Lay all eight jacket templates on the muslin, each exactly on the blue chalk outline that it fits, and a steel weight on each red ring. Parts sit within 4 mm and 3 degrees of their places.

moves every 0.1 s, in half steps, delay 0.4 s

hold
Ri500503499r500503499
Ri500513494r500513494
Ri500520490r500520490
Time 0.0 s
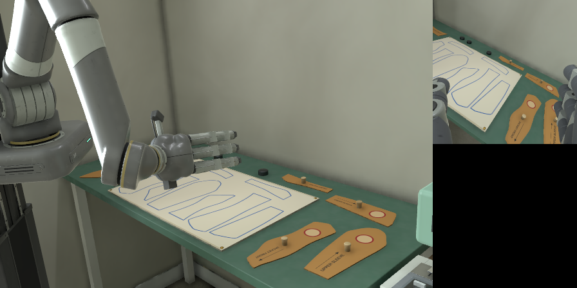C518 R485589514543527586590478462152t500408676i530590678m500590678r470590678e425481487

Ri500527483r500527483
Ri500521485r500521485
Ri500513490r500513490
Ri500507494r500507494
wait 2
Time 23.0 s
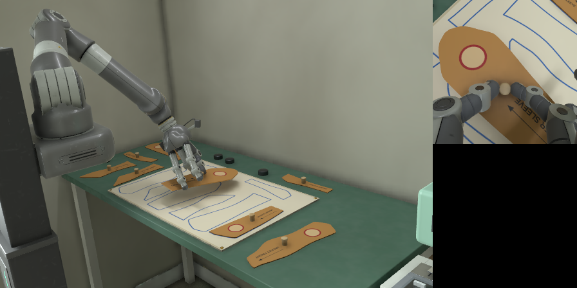C518 R474642626549586485478496403014t500481676i530602672m500517677r470602673e367517635

hold
hold
hold
R501494498499494502500
R501490498500490500500
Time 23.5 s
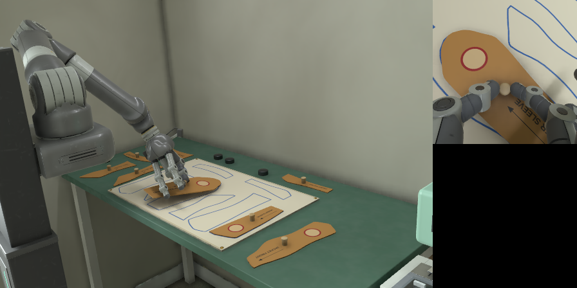C518 R462649627549586484477496403013t500481676i530602672m500517677r470602673e355523632

R501494498502488501500
R501498498502486501500
R500504500500488500500e542464501
R501510498500492500500e522490504
R498518499500496500500e501516508
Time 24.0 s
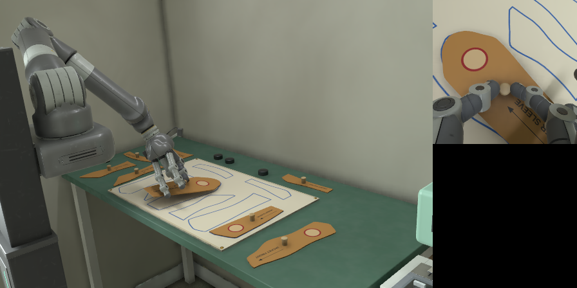C518 R462648627550586486480495402013t500481676i530602672m500517677r470602673e357520632

R501522498
R500522500
R500518500
R500512500
R500508500i500501500m500496499r500501499
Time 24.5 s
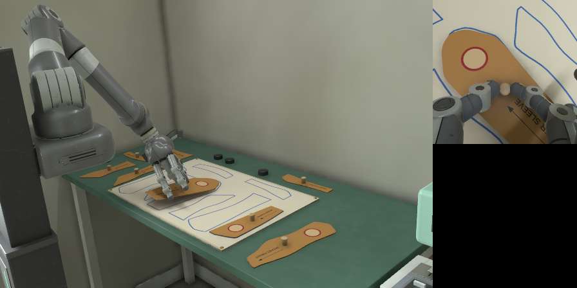C518 R462650627550586491489496401013t500481676i530602672m500517677r470602673e365514633

R499508502t500500499i500507497m500499500r500506496
Rt500495500i500516490m500504501r500516490
R500504500t500493500i500518487m500507501r500516489
Rt500493501i500515489m500507501r500515489
Ri500509493r500505495
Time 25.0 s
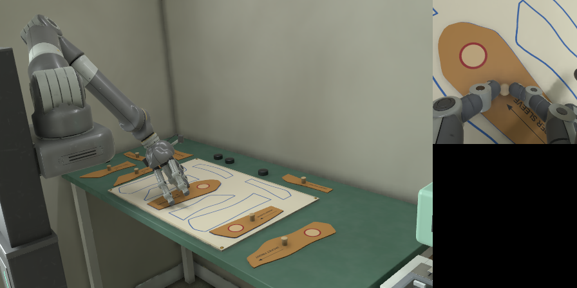C518 R462654627551586491490496401011t500481675i530602672m500516677r470602673e363520635

Rr500508493
Rt500499500r500505496
hold
R499496502t500498500m500502500r500502498
R498476509500496500500e504470491
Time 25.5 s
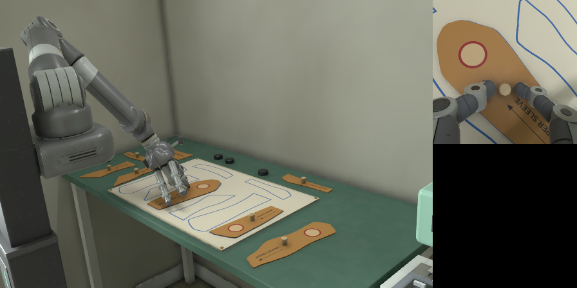C518 R462655627550586491489496401026t500474676i530624658m500524678r470619662e363521635

R496456519500494500500t500498500e488462479
R489448542500488497500e460472470
R482452566499482494500e446488468
R473470584500476490500
R466490594501472486500
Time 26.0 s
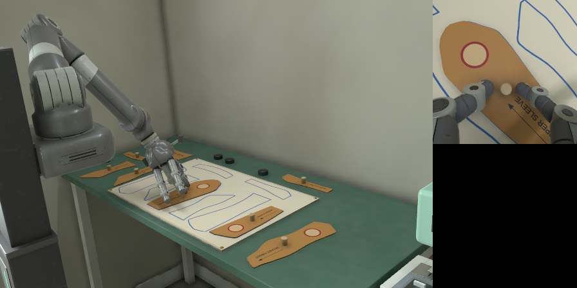C518 R462653628551586492491496401030t500472676i530625657m500526678r470624657e363518634

R456498594503470482500
R447500590503468482500
R440502582503468490500
R434502580501468498500
R428500574498468506500
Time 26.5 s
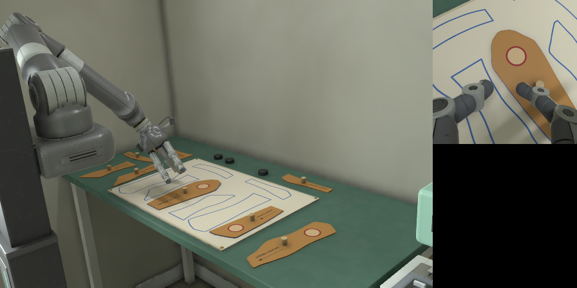C518 R456643647557582502509495401032t500471676i530625657m500526678r470625657e347518626

R422498566497468510500
R415498559495468514500
R412500552494470515500
R416508543493474512500
R426516533494478508500
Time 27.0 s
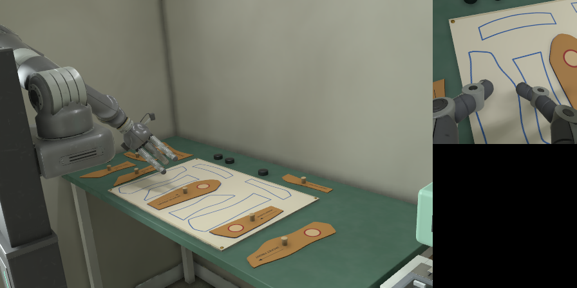C518 R439643670559579520539495408032t500471676i530625657m500526678r470625657e336522619

R443522520498484503500
R463522513500490503500
R484514505
hold
hold
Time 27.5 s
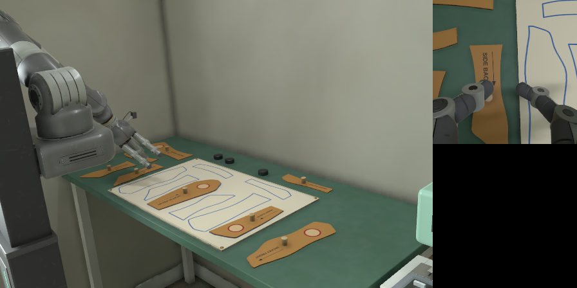C518 R415645684543585529562495422032t500471676i530625657m500526678r470625657e338513617

hold
R500520500t500501500m500499500
R499540502t500504499i500499501m500494499r500498502
R498540503t500501500i500499500m500499500r500500499
R499528502t500504499i500499501m500495499r500498501
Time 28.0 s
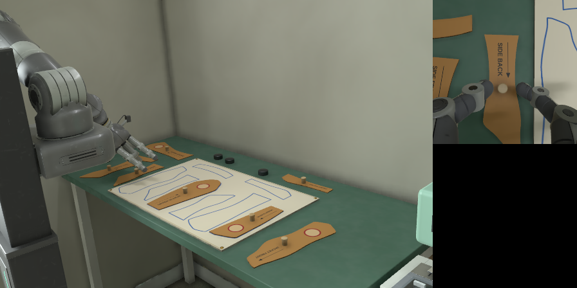C518 R410648686541586531565496425032t500471676i530625657m500526678r470625657e339513617

R500514500t500503500i500501499m500497500r500501499
R500506500t500510500m500496500
Rt500504500m500496500
R500500500t500504500m500496500
Rt500504500m500496500
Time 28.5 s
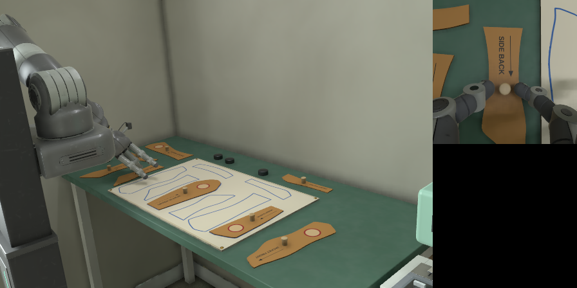C518 R410656686541586531565495424026t500473676i530622660m500523678r470623658e341517621

Rt500501500m500499500
Rt500504499i500500499m500494498r500496503
Rt500506497i500496504m500490495r500493506
Rt500507497i500492506m500489495r500492506
Rt500508497i500492506m500489496r500492506
Rt500507498i500492506m500490497r500492506
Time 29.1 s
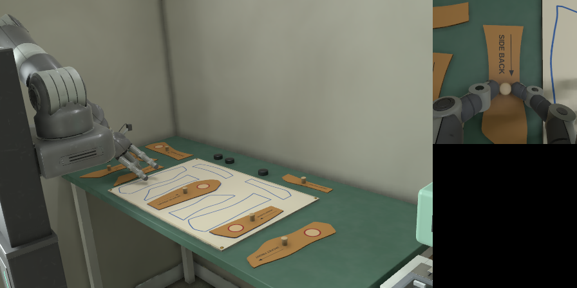C518 R410657686541586531565496424015t500480676i530622659m500519678r470624657e342517622

R501488498i500492505m500491497r500492505
R502476497t500506498i500493504m500491497r500492505
R508458489t500505498i500495503r500492505
R518444479i500493504m500492497r500492505
R534442463500502500500r500492505
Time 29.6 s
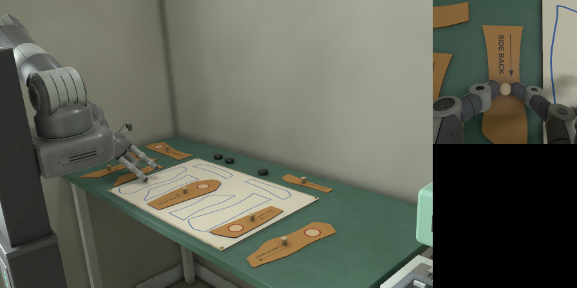C518 R410657686541586531565496424013t500481675i530611668m500518677r470612666e342517622

R551448448r500492504
R558468438500502500500e602418506
R559486437500504500500i500498501m500492498e605440510
R557496435e606456511
R561500431498504499500i500499500e606464508
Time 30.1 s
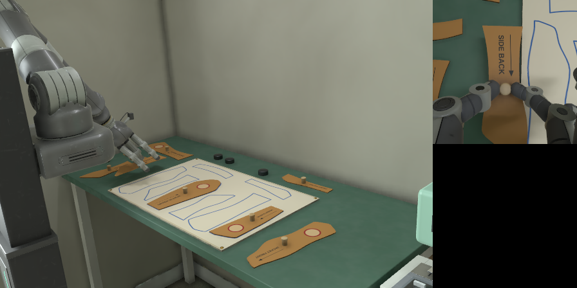C518 R416643680541586531565496424013t500481676i530601674m500518677r470600674e346505618

R563504427m500492497e604476507
R565508428499502502500e600486506
R559518437499502502500i500499500r500501500
R551526443500504500500
R536532457
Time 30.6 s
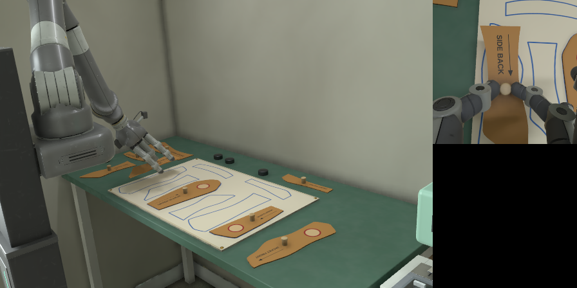C518 R432640661543585529563495422013t500481675i530598675m500518678r470596676e376488620

R521532475
R509522487
hold
hold
hold
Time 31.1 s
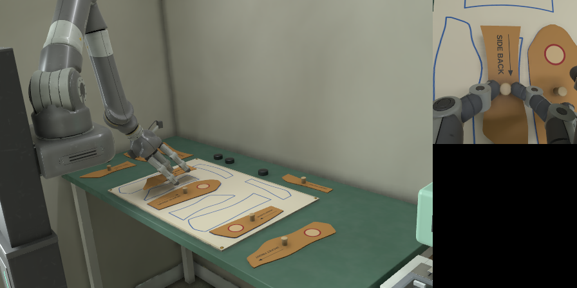C518 R446647646543586529561496421013t500481675i530597675m500518678r470597675e399489624

hold
R500512500500504500500
R499524502500506500500t500504499i500502499m500493498r500502499
R499526502500506500500t500503499i500503499m500494498r500503498
R500520500i500504498r500504497
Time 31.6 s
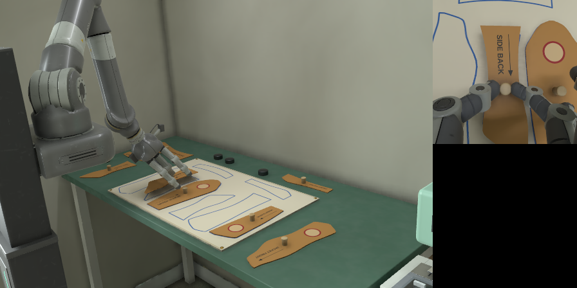C518 R447649645543586528561496421013t500481675i530597675m500518678r470597675e402492626

R498512499i500504498r500505497
R500506500t500502499m500496498r500503499
R500504500t500501500i500499500m500499500r500499501
R500504500t500499500i500498501m500501500r500496502
Rt500498500m500502500
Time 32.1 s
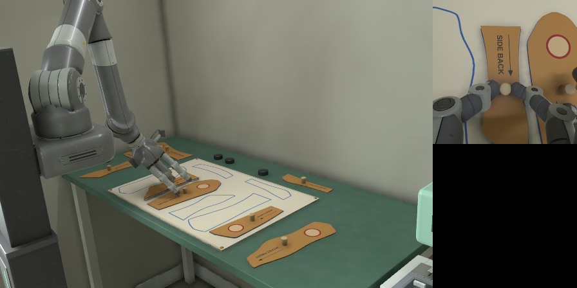C518 R446654646544586527558495419014t500481676i530601673m500518678r470600673e401497630

Rt500496500m500503500
Rt500495500m500504500
Rt500495500i500512493m500504500r500507496
Ri500518489r500521487
Ri500518488r500523485
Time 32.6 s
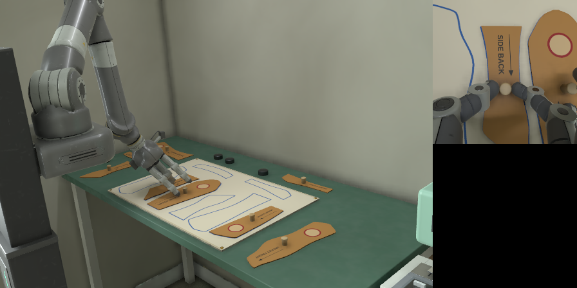C518 R446655646544586527558495419017t500479676i530600673m500520678r470600674e402498631

R500496500t500497500i500512491m500503500
R497476500500496500500t500497500i500507494
R495454504500490500500i500505496r500503497
R488448509501480498500r500503497e497452463
R482456514503470500500r500503497e503458465
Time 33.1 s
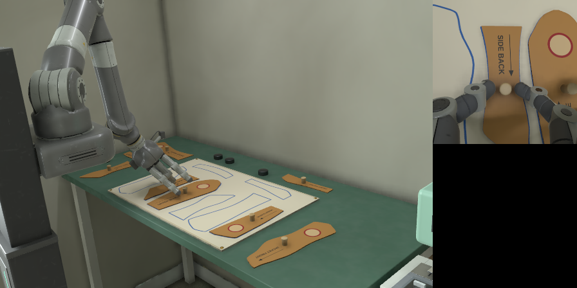C518 R446655646544586527558495419027t500474676i530618662m500524678r470620661e402498631

R478470516503466500500r500504496e513472475
R478484516501466498500e521484485
R479494519501466498500e525494493
R479498519504464498500r500505496e527502497
R476500519506464499500e527504500
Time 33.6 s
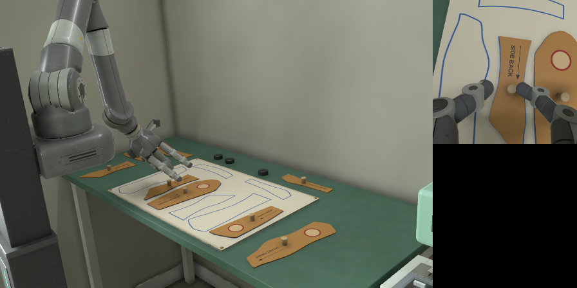C518 R443644648539585535572496431032t500471676i530625657m500526678r470621660e401488623

R476500519506464499500r500502498
R476500519506464499500
R476502519506466499500
R476502522506466499500
R476500522506464499500
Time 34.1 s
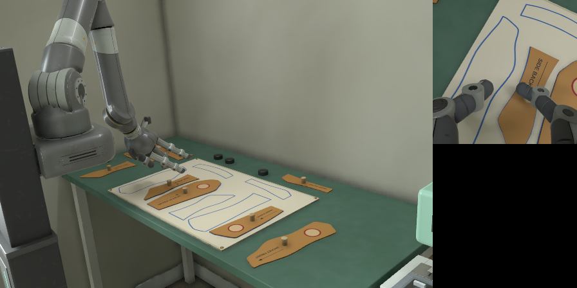C518 R436642654526583549591496459032t500471676i530625657m500527678r470625657e407487621

R476500522507464500500
R475500524506466502500e520508503
R472500524506466502500
R471500526506464502500
R472500529504464501500
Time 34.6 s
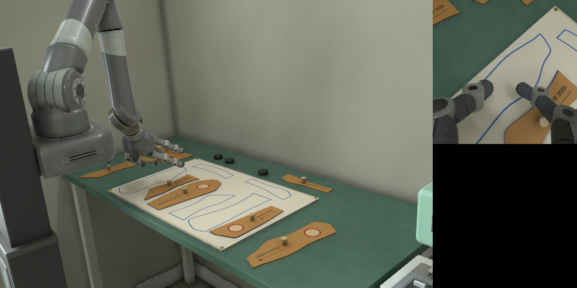C518 R429643660509580559600495492032t500471676i530625657m500527678r470625657e414489622

R470500530504464501500
R468500531503466502500
R466500532503466502500e506508505
R465500534502464501500e498508506
R461498536500464500500e498506506
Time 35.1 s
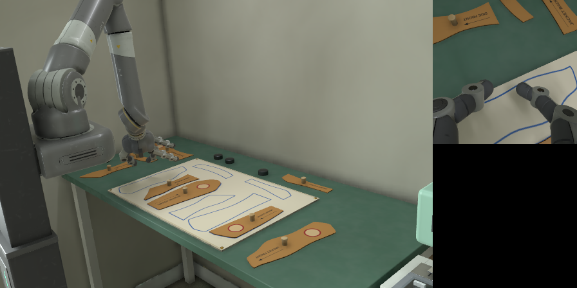C518 R420643668487577562596495526032t500471676i530625657m500527678r470625657e420491622

R459498539498464499500e492504507
R456498542497464498500e486506509
R450500548495466496500e476508512
R446500550494466495500e468510516
R437498556493466492500
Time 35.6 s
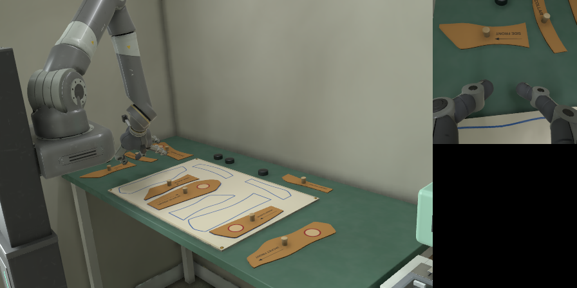C518 R410643678466576555582495557032t500471676i530625657m500527678r470625657e421493623

R433498560494468491500
R433506558496472492500
R439514552496478495500
R458522536500486497500
R476524519
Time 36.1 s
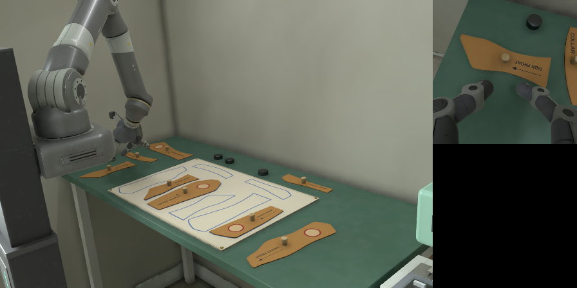C518 R394643692454580537558496581032t500471676i530625657m500527678r470625657e414496628

R491516506
R499504502500500500500
hold
hold
R500522497t500501500m500499500
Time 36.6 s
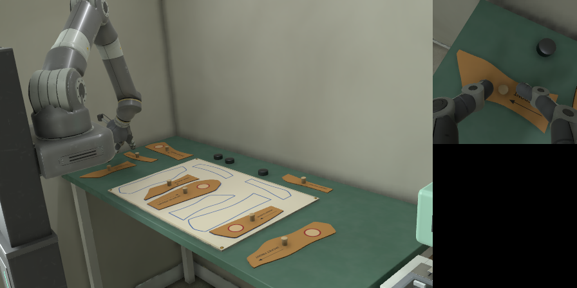C518 R382648702452583529546496589032t500471676i530625657m500527678r470625657e404504634

R498542496502500501500t500504499i500499501m500494498r500498502
R498540499t500501500i500500499m500499500r500500499
R500526500t500503499i500499501m500495499r500499501
R500514500t500503500i500501499m500498500r500501499
R500506500t500510500m500496500
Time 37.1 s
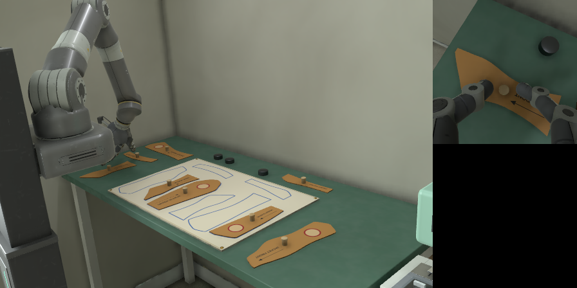C518 R381651701452583529546496589031t500472676i530625657m500526678r470625657e404506635

R500502500m500497501
Rt500504501m500496501
Rt500503500m500496500
R501500498t500501500m500498499
Rt500504498i500500499m500494497r500497503
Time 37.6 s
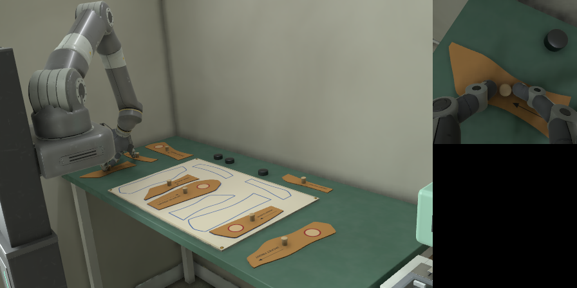C518 R381657702452583529546495589019t500478676i530622659m500521678r470624657e406511638

Rt500507497i500495504m500490496r500493506
Ri500492506r500493506
R500500500i500493505m500490497r500492506
R500498500i500496503m500491497r500492506
R500488500t500505498i500499500m500492497r500492506
R501472498500502500500m500493498r500492505
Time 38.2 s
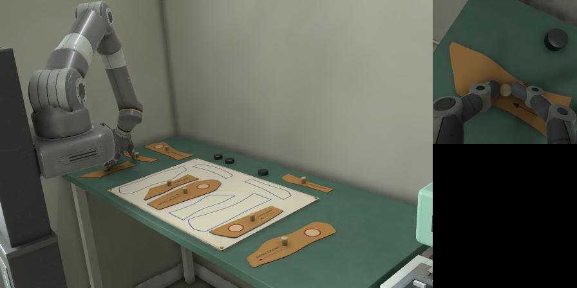C518 R381657701452583529546495589013t500482676i530618663m500518678r470622660e406512638

R508450493500506500500t500504499i500503498m500494498r500493504
R519436487500512500500e492442470
R537440473500528500500t500503499i500507495m500494498r500496502
R551452461500540500500m500495498
R560474455499546502500i500505496r500499500
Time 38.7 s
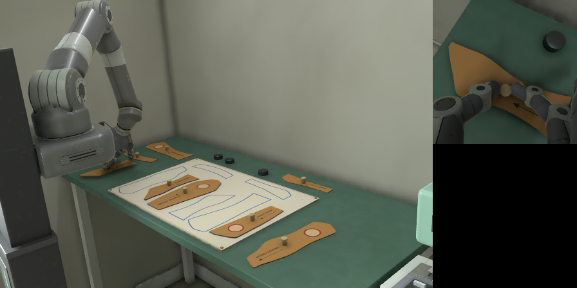C518 R382654701452583530546495588013t500482675i530605672m500518678r470609669e406509636

R560492452499548502500i500506496r500501499
R558502451500548500500r500503499e497476483
R558502451498548499500i500506496r500503499e482482487
R557500453498550499500m500495499r500502499e478486489
R557500453500550500500e476488492
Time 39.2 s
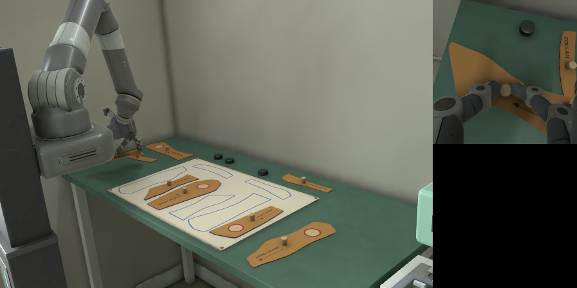C518 R393640694462582542570495571013t500482676i530607671m500518678r470603672e409493626

R557500450500548500500e474492495
R555500451500548500500
R554500450500550500500i500502498r500501499
R554502450498550499500
R551500451500550497500e469500502
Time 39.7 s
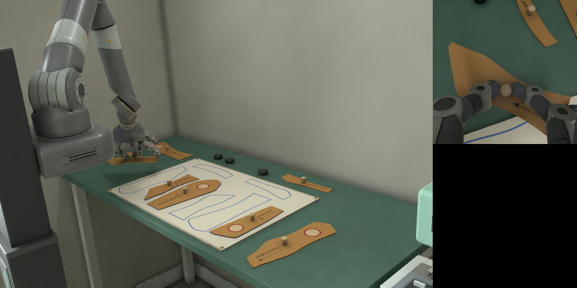C518 R410641680486583554595496531014t500482676i530613667m500519678r470606671e406488622

R549500449501550498500e468502504
R549502449500548500500e473504503
R551502448500548500500
R549500447498550499500
R548500448498550499500
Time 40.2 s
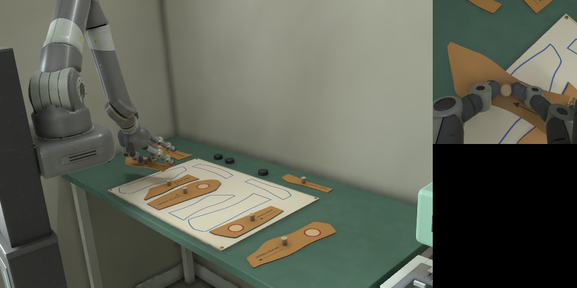C518 R426641666512583555599496484014t500482676i530610669m500519678r470607670e400486621

R546500447500550500500
R548502448500550500500e475508507
R546502447498550499500e474510508
R543500448500548497500e480510507
R545500446498548499500e482510507
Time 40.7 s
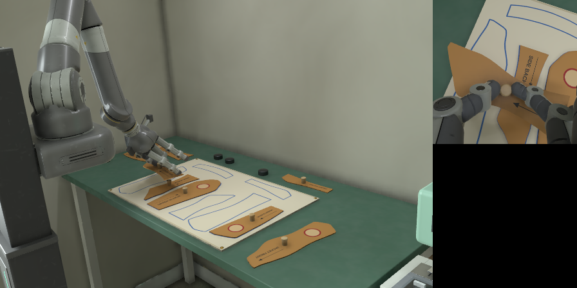C518 R440641651536583543580496440014t500482676i530610669m500519678r470607669e395486622

R547500445498550499500e484512508
R546500444500550500500e485514511
R544500443500548500500
R545500441498548499500
R545502439498550499500
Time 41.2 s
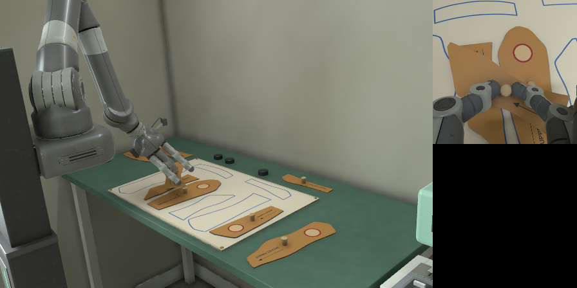C518 R454641635551583522544496410014t500482676i530610669m500519678r470607669e391488623

R544502440498548499500
R541504441498548499500
R539516444500544500500
R534528450500538500500
R526536465497526500500
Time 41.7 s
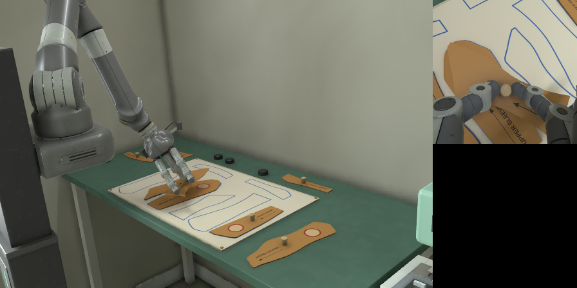C518 R467641618555583495497496400014t500482676i530610669m500519678r470607669e389493627

R511534481497514500500
R503520492500506500500
R502506497
R501500498500500500500
hold
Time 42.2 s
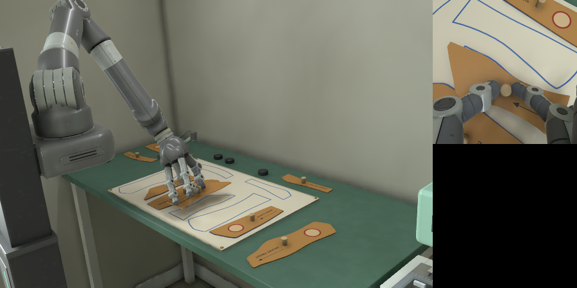C518 R476647604549583475460496408014t500482676i530610669m500519678r470607669e388508636

hold
R502512501500502500500
R502524501500504500500
R502522501
R502516501500502500500
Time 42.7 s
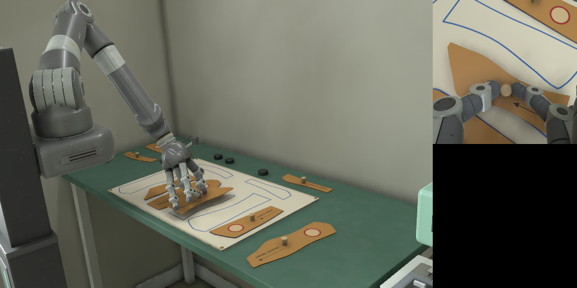C518 R477649603549583473458496410014t500482676i530610669m500519678r470607669e389510637

R500512500
R500508500t500502499i500505497m500496498
R500504500t500501500i500502499m500499500
R500502500t500499500i500499500m500501500
Rt500498500m500502500
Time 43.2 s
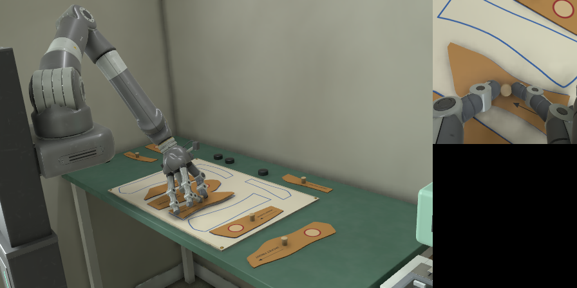C518 R477654603548583472455496411014t500482676i530610669m500519678r470607669e390515640

Rt500496500i500498502m500503500
Rt500495500i500501500m500504500
Rt500494500i500508495m500504500r500508495
Ri500511492r500512492
Ri500510492r500513491
